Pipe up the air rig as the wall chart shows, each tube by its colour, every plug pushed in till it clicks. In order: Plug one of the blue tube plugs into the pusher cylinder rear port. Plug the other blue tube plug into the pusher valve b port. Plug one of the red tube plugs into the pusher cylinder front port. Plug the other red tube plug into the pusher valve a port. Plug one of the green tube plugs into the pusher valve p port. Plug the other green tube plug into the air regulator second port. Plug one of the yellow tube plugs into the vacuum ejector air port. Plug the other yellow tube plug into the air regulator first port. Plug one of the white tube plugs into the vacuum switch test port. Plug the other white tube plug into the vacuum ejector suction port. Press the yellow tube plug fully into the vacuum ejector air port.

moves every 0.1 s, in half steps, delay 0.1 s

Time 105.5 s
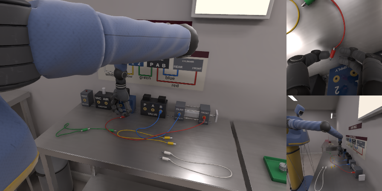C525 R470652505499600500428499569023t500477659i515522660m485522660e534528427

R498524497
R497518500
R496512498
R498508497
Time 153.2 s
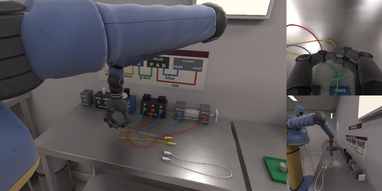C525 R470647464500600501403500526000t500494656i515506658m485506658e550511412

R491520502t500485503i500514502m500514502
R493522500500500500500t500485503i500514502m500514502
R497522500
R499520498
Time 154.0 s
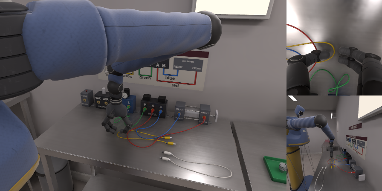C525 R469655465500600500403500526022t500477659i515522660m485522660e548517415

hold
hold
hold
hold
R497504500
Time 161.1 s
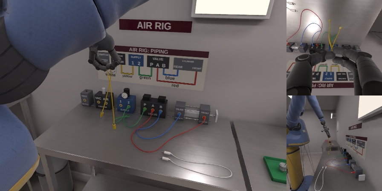C525 R460564459505593537403495525000t500492659i515505660m485505660e549452388

R496498498
hold
hold
hold
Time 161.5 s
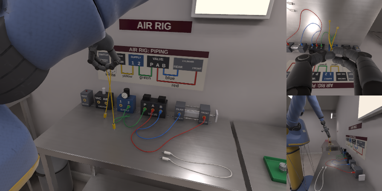C525 R460564459505593537403495525000t500492659i515505660m485505660e549452389

hold
hold
hold
hold
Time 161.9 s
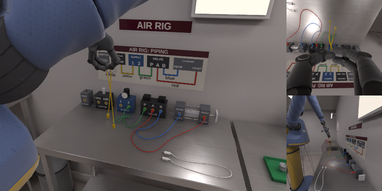C525 R460564459505593537403495525000t500492659i515505660m485505660e549452389

hold
hold
hold
hold
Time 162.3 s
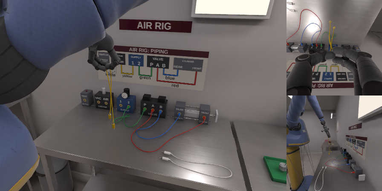C525 R460564459505593537403495525000t500492659i515505660m485505660e549452389

hold
hold
hold
hold
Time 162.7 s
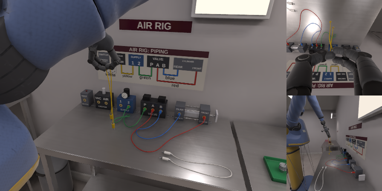C525 R460564459505593537403495525000t500492659i515505660m485505660e549452389

hold
hold
hold
hold
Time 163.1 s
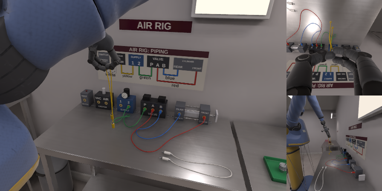C525 R460564459505593537403495525000t500492659i515505660m485505660e549452389

hold
hold
hold
hold
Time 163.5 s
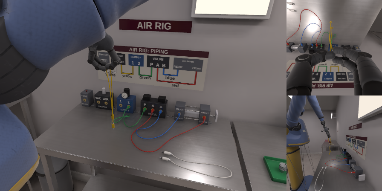C525 R460564459505593537403495525000t500492659i515505660m485505660e549452389

hold
hold
hold
hold
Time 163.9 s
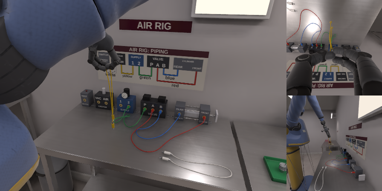C525 R460564459505593537403495525000t500492659i515505660m485505660e549452389

R496506498
R495516496500498500500
R494530495
R494542495500496497500
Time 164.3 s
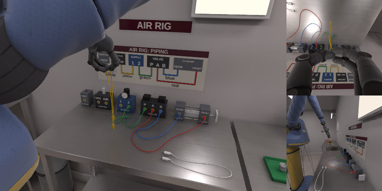C525 R460566459504593537403495524000t500492659i515505660m485505660e549453389

R487558492503496498500e499534528
R478568491503494498500e495538536
R466574488506492498500e490546547
R459576488507492500500e482554556
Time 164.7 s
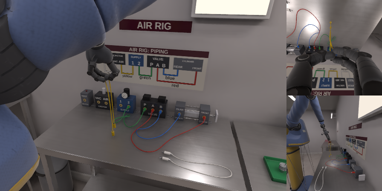C525 R458579458505592538402496521000t500492659i515505660m485505660e548459397

R450574487504492499500e477554562
R443570487504490499500e471554564
R440568487500490500500e465554564
R439566488496488501500e464556559
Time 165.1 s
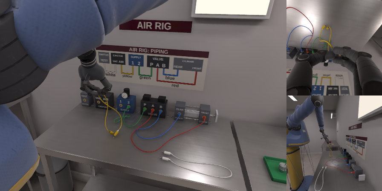C525 R448596456503591542401496515000t500492659i515505660m485505660e540469412

R436562488496488501500e465556556
R434562489496488501500e459554556
R433560490496488501500
R432558489494488502500
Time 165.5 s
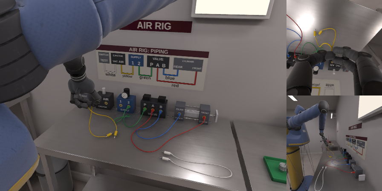C525 R434610454500592539400497506000t500492659i515505660m485505660e528479427

R432558489494488502500
R433558490496490501500e455556543
R432556489493490500500e451554541
R430556490488490501500e450556537
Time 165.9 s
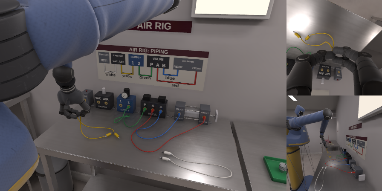C525 R420624452496594534400496498000t500492659i515505660m485505660e516491439

R433554490482490499500e448550534
R434554492476490495500e445544533
R436552495474492495500e441544531
R439554495471494494500e442546529
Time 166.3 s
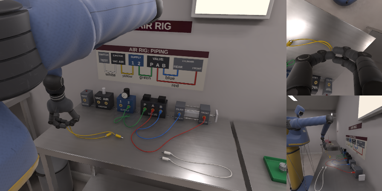C525 R405637450496598522400498491000t500492659i515505660m485505660e501501448

R445552493475494494500e442544526
R451548494481494494500
R461544494488496497500
R471540494494498499500
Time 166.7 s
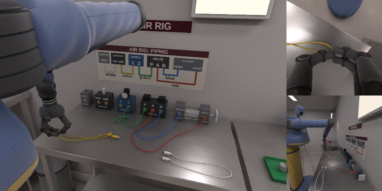C525 R394649449500600503401500487000t500492659i515504660m485505660e487511455

R479528496
R485520496
R490512497
R493508498m500494497
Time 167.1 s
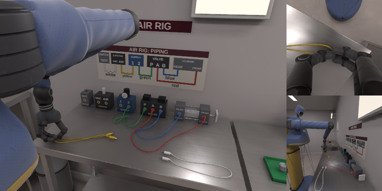C525 R389656448500600500401500486000t500492659i515504660m485505660e481518456

hold
R497500500
hold
hold
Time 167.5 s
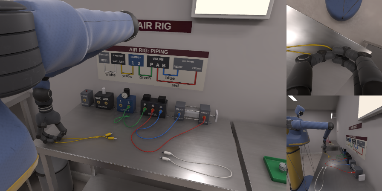C525 R388657448500600500401500486000t500491659i515504660m485505660e481519457

hold
hold
Rt500505496i500498498m500497498
Rt500496498i500507499m500507499
